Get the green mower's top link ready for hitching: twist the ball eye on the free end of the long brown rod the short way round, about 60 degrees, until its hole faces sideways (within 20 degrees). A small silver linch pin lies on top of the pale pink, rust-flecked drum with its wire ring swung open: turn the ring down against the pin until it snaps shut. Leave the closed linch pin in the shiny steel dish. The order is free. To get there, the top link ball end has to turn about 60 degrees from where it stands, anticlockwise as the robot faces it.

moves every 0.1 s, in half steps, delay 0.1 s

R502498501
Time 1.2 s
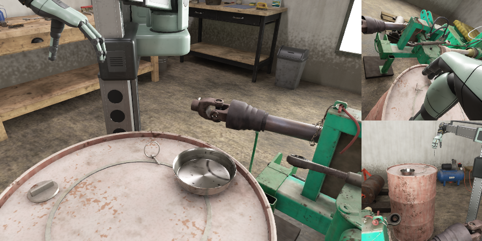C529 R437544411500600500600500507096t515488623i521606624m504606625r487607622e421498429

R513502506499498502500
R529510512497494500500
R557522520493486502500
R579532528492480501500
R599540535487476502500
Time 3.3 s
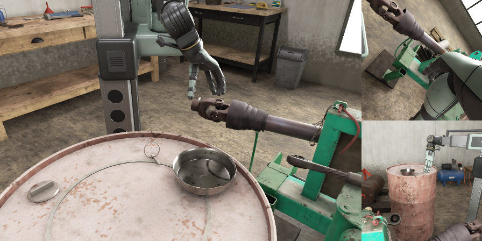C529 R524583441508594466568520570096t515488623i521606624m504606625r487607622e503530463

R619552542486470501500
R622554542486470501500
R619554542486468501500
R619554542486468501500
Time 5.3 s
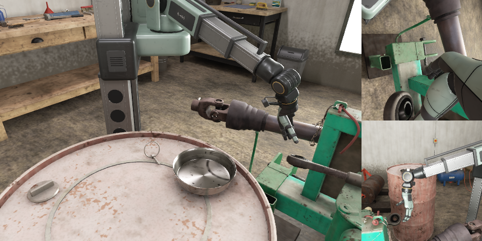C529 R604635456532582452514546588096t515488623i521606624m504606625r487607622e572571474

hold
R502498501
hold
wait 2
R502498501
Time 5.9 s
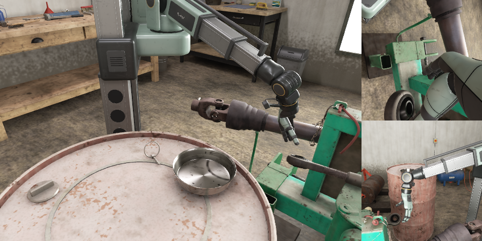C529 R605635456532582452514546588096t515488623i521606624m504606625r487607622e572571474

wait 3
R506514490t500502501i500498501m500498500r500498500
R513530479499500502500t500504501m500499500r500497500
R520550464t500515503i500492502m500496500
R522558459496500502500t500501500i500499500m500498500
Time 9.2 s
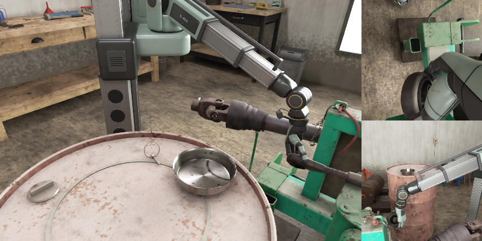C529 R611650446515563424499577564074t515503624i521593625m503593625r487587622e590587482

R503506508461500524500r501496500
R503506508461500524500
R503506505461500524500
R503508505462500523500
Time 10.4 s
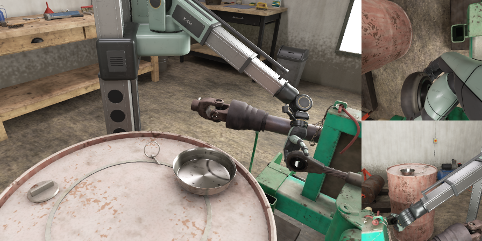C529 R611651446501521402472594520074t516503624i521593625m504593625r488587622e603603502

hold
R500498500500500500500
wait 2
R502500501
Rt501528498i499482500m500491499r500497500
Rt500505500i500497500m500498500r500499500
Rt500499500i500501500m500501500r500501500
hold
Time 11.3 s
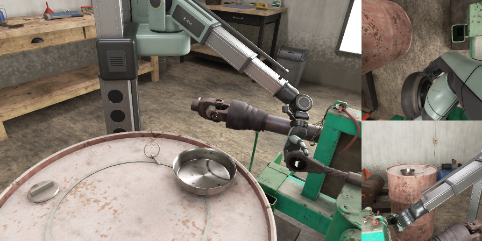C529 R611651446501521402472594520077t516502624i521594625m504594625r487587622e603603502

Ri500501500m500501500r500501500
Rt500500501m500501500r500502500
Rt500497500i500504500m500504500r500504500
Rt500491499i500508500m500507500r500511500
Rt499489498i499506500m500510500r500512500
Rt499492499i500505499r500510500
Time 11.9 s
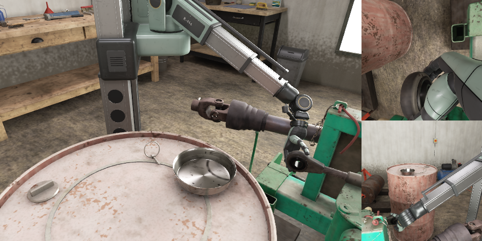C529 R611651446501521402472594520091t516495624i521602625m504600626r487596622e603603502

Rt500497500m500503499
Ri500501500m500499500
R500498506t500501501i500499501
R500496521
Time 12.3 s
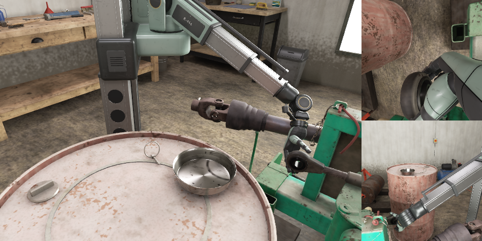C529 R611651446501521402472594520096t515489623i521605625m504604625r487603622e603603502

R500490540
R497482558
R493468563
R487450558
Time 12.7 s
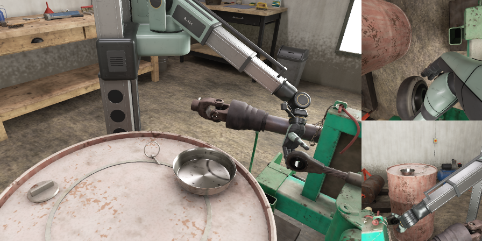C529 R611649453502521402472594520096t515490624i521601626m504604626r487603622e602600509

R484434547
R480424538
R480424533
R482436527
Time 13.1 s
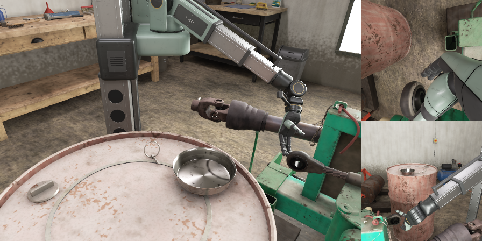C529 R608638461502521402472594520096t515490624i521601626m504604626r487603622e598589516

R486454520
R494474510
hold
hold
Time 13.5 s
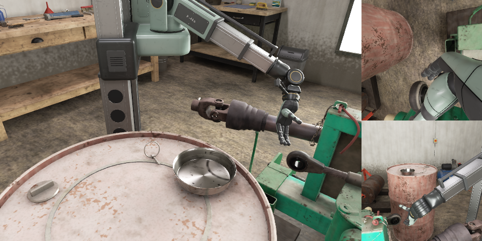C529 R605630465502521402472594520096t515490624i521601626m504604626r487603622e596584519

hold
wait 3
R498500499
hold
hold
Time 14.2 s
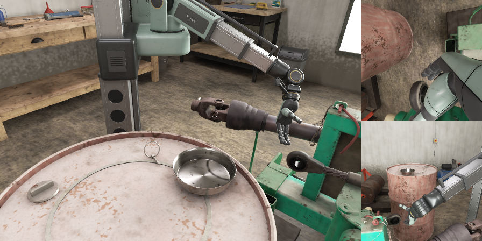C529 R605631464501521402472594520096t515490624i521601626m504604626r487603622e596584519

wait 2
Rt511507502i500506498m500501500r500501499
Rt541531499i502517493m500513498r500507498
Rt558560484i504531482m501527493r498516495
Rt545582463i505535474m501537485r497525489
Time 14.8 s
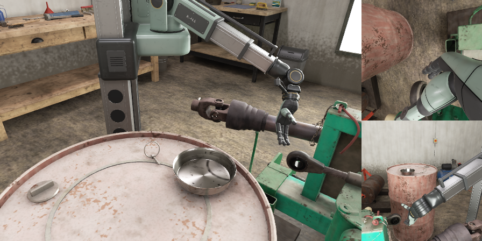C529 R605631464501521402472594520085t556518623i523618618m504618624r487611620e596584519

Rt503584453i504523481m501529485r496527484
Rm500517488r497520486
Rt482524486m500509492
Rt490506498i501503497m500501499r499507493
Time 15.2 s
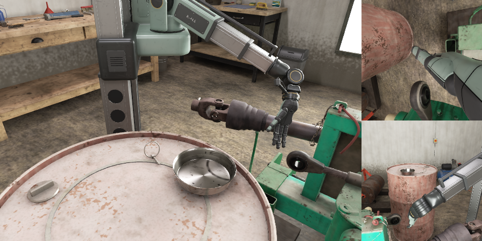C529 R605631464501521402472594520028t562600576i526638603m504648607r483639603e596584519

Rt493496507i501494505m500461519r500486510
Rt490489514i502480515m500408507r504432517
Rt483482516i502478515m501399461r507400484
Rt480482514i502484510m501436442r507419448
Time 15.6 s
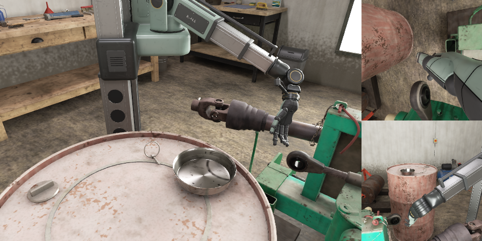C529 R605631464501521402472594520000t549590590i529622615m505558611r487571617e596584519

Rt483489504i500489505r503467442
Rt492495500i500492504
Rt497498499m500500493
Rt500498500i500498501m500501495
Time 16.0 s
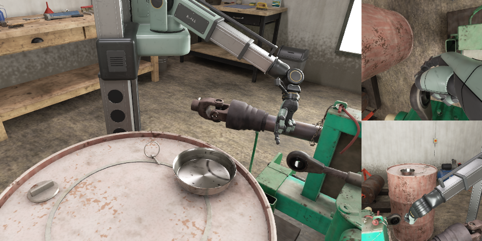C529 R605631464501521402472594520000t533580594i529610621m505539567r490538559e596584519

R494486498501502496500r500500499
R485468493503504490500t500499500
R469442487506508481500
R458420482509512474500
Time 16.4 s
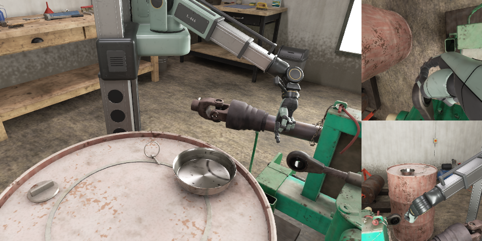C529 R603626463501523403477595522000t533578594i529610621m505540564r490538559e592579517

R446402477512516468500
R441390473513518464500
R437384472513518464500
R435384471514518462500
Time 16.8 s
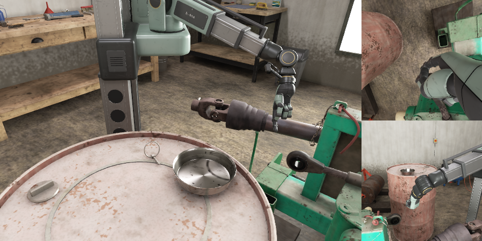C529 R593609459496531405499595531000t533578594i529610621m505540564r490538559e579560512

R431390470514518462500
R425398467513518461500
R419412465511516462500
R413424463512516465500
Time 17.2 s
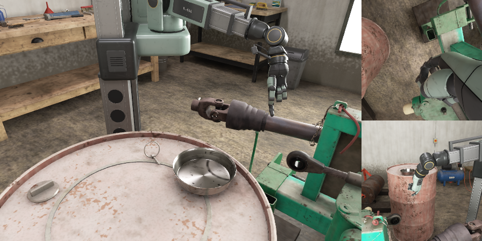C529 R580591453495540409524589538000t533578594i529610621m505540564r490538559e562542505

R406440459512516465500
R400452457512518465500
R392468454512518465500
R386478452512518465500
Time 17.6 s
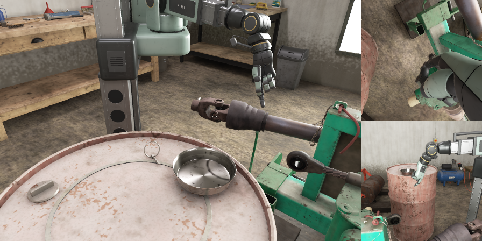C529 R564583446495549413546579541000t533578594i529610621m505540564r490538559e542533498

R381488448513516466500
R377494447513516466500
R377498447512516468500
R377500447512516468500
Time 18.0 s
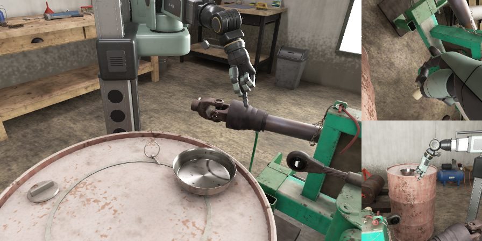C529 R543582437498557418565564542000t533578594i529610621m505540564r490538559e520532489

R377500447512516468500
R375500446513516466500
R374498447513518466500
R374498447512518468500
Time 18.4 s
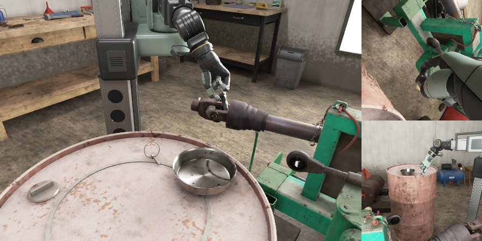C529 R521582427503563422580546540000t533578594i529610621m505540564r490538559e498533479

R376498448512516468500
R377500447512516468500
R377500447513516466500
R375500446513518466500
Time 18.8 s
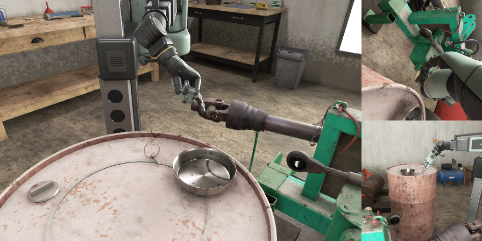C529 R500582418508568427591525534000t533578594i529610621m505540564r490538559e475536468

R375500446512516468500
R374500447512516468500
R377502447512516468500
R380506450512516468500
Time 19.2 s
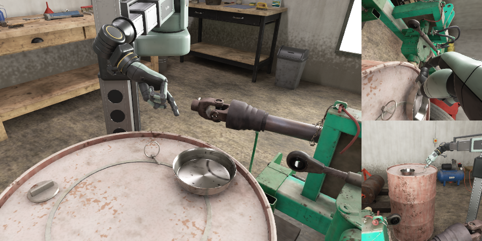C529 R478583409516571431596504526000t533578594i529610621m505540564r490538559e452540458

R402520455510512477500
R426538466505508485500
R457548476502504494500
R473546485
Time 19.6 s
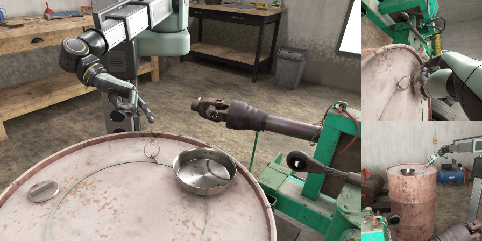C529 R464588402520572433597492521000t533578594i529610621m505540564r490538559e437547450

R487530491
hold
R500502500
hold
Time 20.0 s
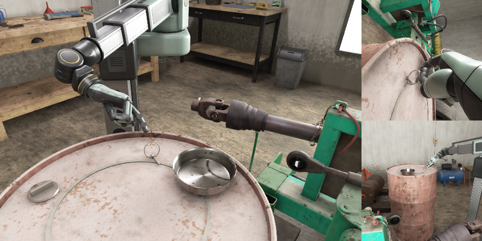C529 R462592401520572433598492520000t533578594i529610621m505540564r490538559e435551449

hold
hold
hold
R504496501
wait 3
R507512492500504500500
R513524482500506500500
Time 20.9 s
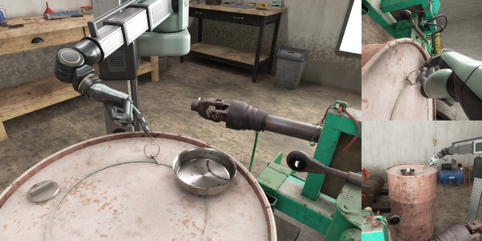C529 R462592400520572433598492520000t533578594i529610621m505540564r490538559e435551449

R519536472500508500500
R519538469
R519536469
R516532472
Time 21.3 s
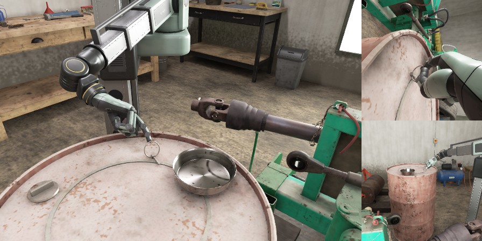C529 R465599395518572433598492517000t533578594i529610621m505540564r490538559e438557445

R514526478
R510520482
R508516488
R507514492
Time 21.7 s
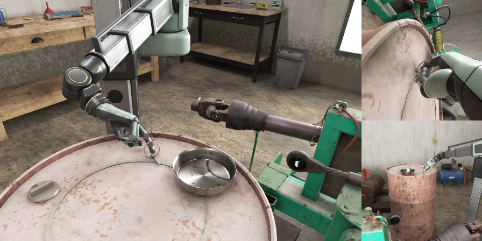C529 R467603391518572433598492517000t533578594i529610621m505540564r490538559e440560441

R505508497507500504500
R505502497515500507500
R505498494525500514500
R505496491533500517500
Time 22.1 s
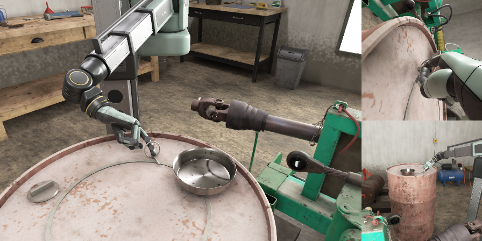C529 R467604391516577438598493516000t533578594i527610621m505540564r490538559e441559438

R506494490538500520500i502499500
R506494490540500521500
R506494490540500521500i503498501
R505496488541500522500i503498501
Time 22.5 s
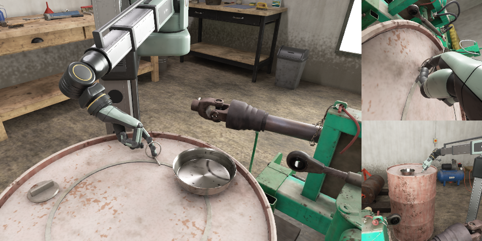C529 R468604390507590457599500516000t533578594i528611621m505540564r490538559e445552428

R506496490541500522500i503497501
R508498488541500522500
R506498490541500522500
R508498488541500522500i502496501
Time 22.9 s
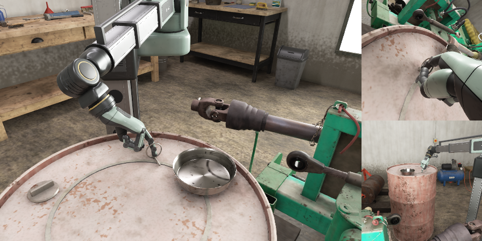C529 R468603389496598479598508517000t533578594i529611621m505540564r490538559e450547415

R506500490541500522500
R506500490541500522500i502496502
R505502488541500522500i501496502
R505502488540500521500
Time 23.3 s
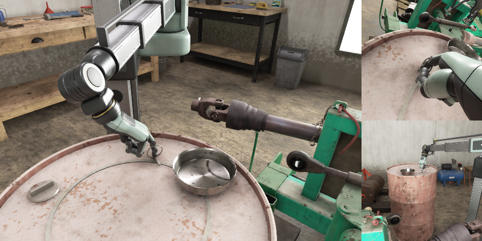C529 R469603388484599503597515520000t533578594i530611621m505540564r490538559e456546402

R505502491534500519500
R504502493525500517500
R503500497516500512500i498496502
hold
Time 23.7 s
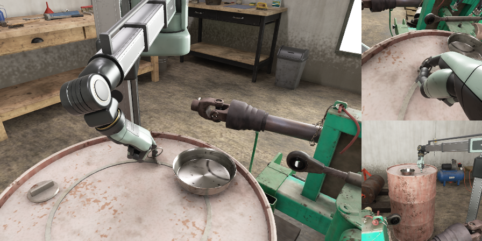C529 R469603387476595520595519523000t533578594i531610621m505540564r490538559e460547392

R500500503502500504500
R500502503i497496501
hold
R500502500i497498501
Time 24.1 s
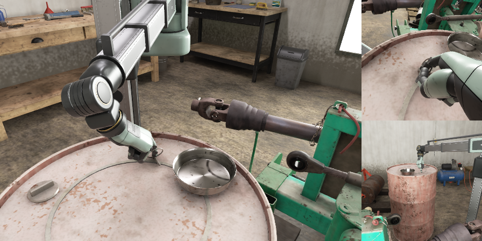C529 R469603387475595521595519523000t533578594i530610621m505540564r490538559e460548391

Ri498497501
R500500500i497497501
R499492502494500500500
R499480504489500498500
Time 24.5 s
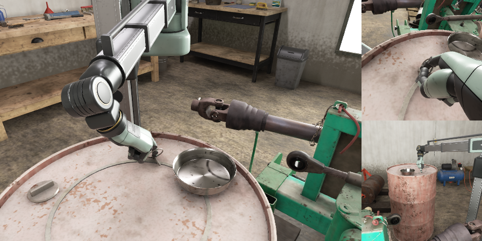C529 R469603387476595521595519524000t533578594i529610621m505540564r490538559e460547391

R499468504481500494500
R502458504477500490500i500499500
R503456503475500489500i501502499
R506460502477500490500i502503499
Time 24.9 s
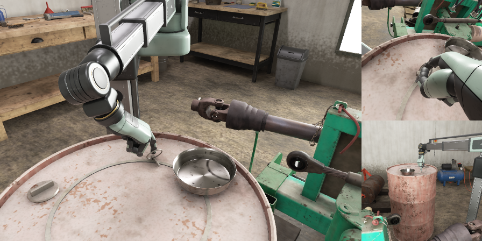C529 R469597387480598509596517521000t533578594i527607622m505540564r490538559e458541398

R504470501481500492500
R506480500487500494500
R505490497491500495500
R507496492
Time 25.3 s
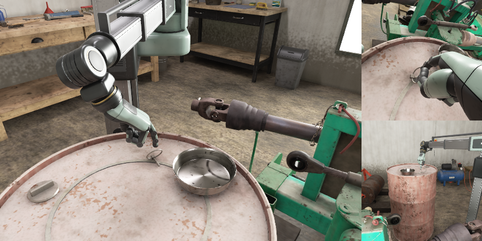C529 R470593386485599500597515520000t533578594i529610621m505540564r490538559e457537402

R507500492
R506502490
R508504491
R506506490
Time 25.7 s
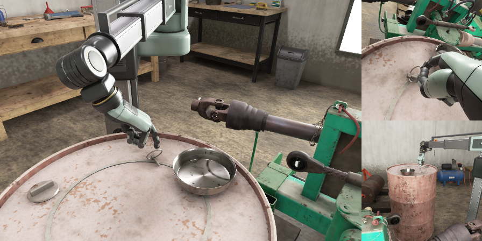C529 R471594384485599499597514520000t533578594i529610621m505540564r490538559e457538400

R508510488
R509514487
R510518485
R509518487
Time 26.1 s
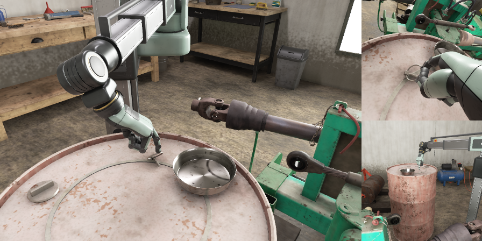C529 R472596382485599499597514520000t533578594i529610621m505540564r490538559e458540398

R508520488
R507520492
R508518491
R508514491
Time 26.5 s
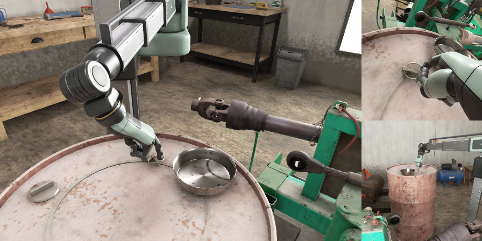C529 R473600380485599499597514520000t533578594i529610621m505540564r490538559e459543396

R508510491
R505508494
R504506495
R503506500
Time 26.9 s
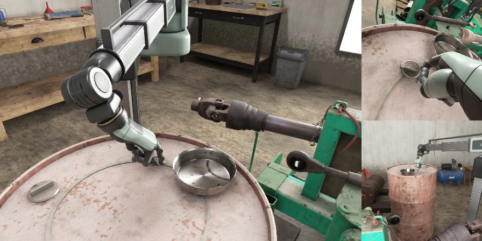C529 R474602378485599499597515520000t533578594i529610621m505540564r490538559e460545394

R502506501
R502504501
R502502501
R502498501
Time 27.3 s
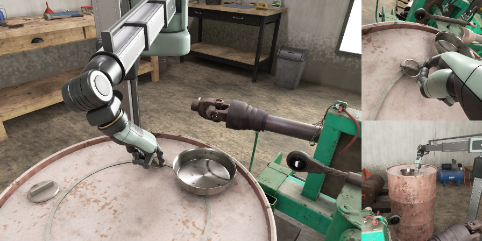C529 R474603378485599499597515520000t533578594i529610621m505540564r490538559e460546394

R502488501
R502474501
R503458503
R508450507500498500500
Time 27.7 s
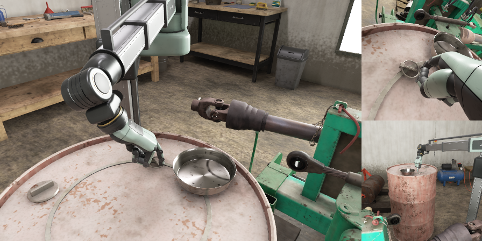C529 R474600378485599499597515520000t533578594i529610621m505540564r490538559e460544394

R518452518501490496500
R531462532502482491500
R543476545502472486500
R552486553502468483500
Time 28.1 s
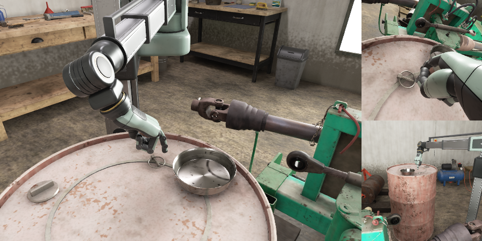C529 R478594383490599499595510528000t533578594i529610621m505540564r490538559e462539397

R550494549502468483500
R541496538503474487500
R524498524
hold
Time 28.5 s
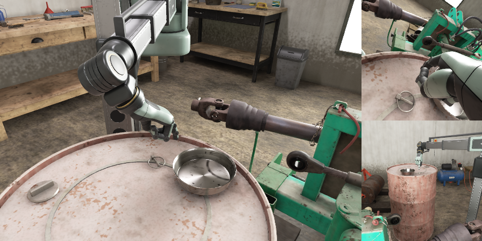C529 R486593390498600499590502544000t533578594i529610621m505540564r490538559e467540400

hold
R502498501498500499500
hold
hold
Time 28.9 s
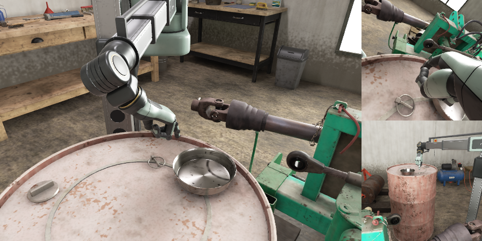C529 R486593390499600499590502544000t533578594i529610621m505540564r490538559e467540400

hold
Rt500493508i498499501m500500501
Rt497472524i494498501m501501503r500500501
Rt491443531i490497502m501501505r500501504
Rt487429522i490497502m501503508r500502506
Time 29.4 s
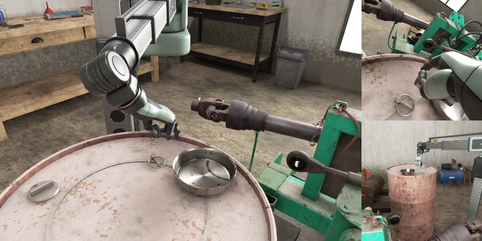C529 R486593390499600499590502544000t532562611i525609622m506541566r490538559e467540400

Rt485437505i492497501m500502507r500502506
Rt490462496m500502505
hold
hold
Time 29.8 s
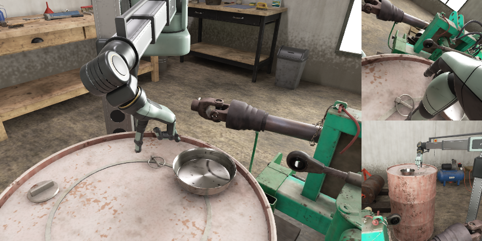C529 R486593390499600499590502544066t516491624i515603625m506543574r490540566e467540400

Ri500503499
hold
hold
hold
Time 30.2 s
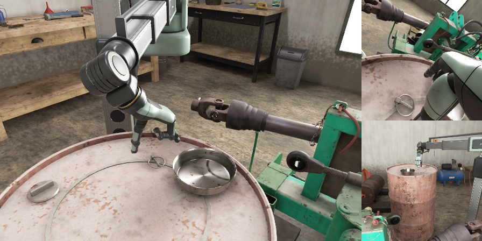C529 R486593390499600499590502544071t516488623i515605624m506543574r490540566e467540400

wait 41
R502502501500498500500t499509502i500497501
R502508501t499512502i500494502
R500516500500496500500t500514501i500491501
R500520500500496500500t500511496i500490500
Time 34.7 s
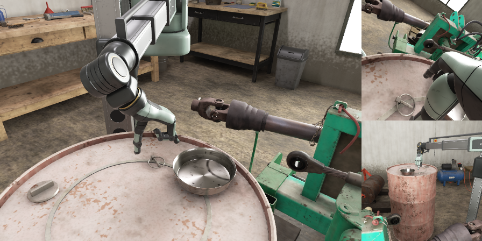C529 R486595390499600499589502545056t515500625i515598626m506543574r490540566e467541400

R500522500500494500500t500510489i500491497
R500524500t500510485i500491492
R500526500500496500500t500507488i500491488
R499526502500496500500t501505492i501492487
